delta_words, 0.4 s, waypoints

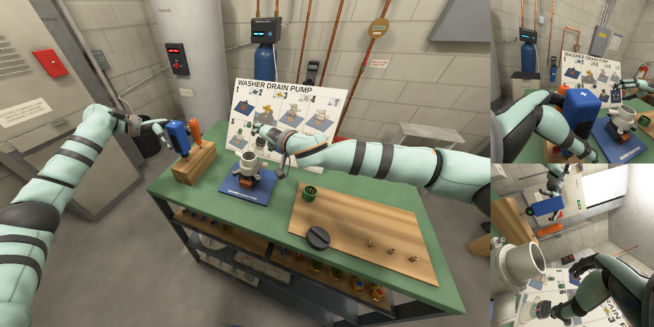R 47 322 455, -12 74 66, -65 -56 51, 60, tips 12 3 105, 20 75 106, 6 75 105. L -225 309 457, 76 55 -34, -40 -1 -91, 76, tips 13 5 105, 20 -84 106, 6 -84 106. Base. Head 10 32. Camera 478, -2 68 73, 100 3 0

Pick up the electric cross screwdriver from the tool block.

R up 1 near 1 close 1t500500500i500500500m500499500 L right 14 down 10 near 8 tipaway 0 close 1t500500500m500500500 B500500500
